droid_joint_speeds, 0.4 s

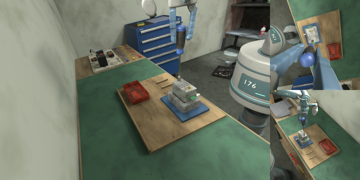R joints 18 16 101 0 63 108, 512 -157 1161, 0 0 -100, 80 -60 -1, 32. Torso joints 243. Base. Camera 862 238 1317, -29 -77 -57, -87 46 -16

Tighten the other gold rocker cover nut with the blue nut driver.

[0.05, -0.03, 0.04, 0.01, 0.01, 2.08, 0.81, 0.000, 0.000, 0.000, 0.000]
